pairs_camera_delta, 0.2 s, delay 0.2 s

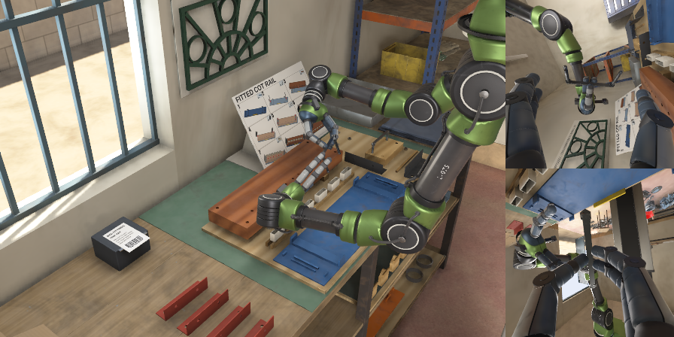R 221 -74 1584, 32 86 -40, 93 -21 29, 3, tips 0 -10 144, 12 10 146, -12 10 146. L 184 11 1523, 66 -59 46, -17 49 86, 126, tips 0 79 143, 12 -78 145, -12 -78 145. Base. Camera 1033, -2 -84 -54

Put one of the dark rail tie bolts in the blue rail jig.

R: position x=-6 y=+3 z=-6 rotation rx=-1.2 ry=-0.7 rz=-0.3 grip=-3 thumb thumb_x=+0 thumb_y=+14 thumb_z=-6 index index_x=+0 index_y=-12 index_z=-5 middle middle_x=+0 middle_y=-13 middle_z=-6 | L: position x=+1 y=+0 z=+0 thumb thumb_x=+0 thumb_y=+0 thumb_z=+0 index index_x=+0 index_y=+0 index_z=+0 middle middle_x=+0 middle_y=+0 middle_z=+0 | base forward=+0 left=+0 turn_left=+0.0
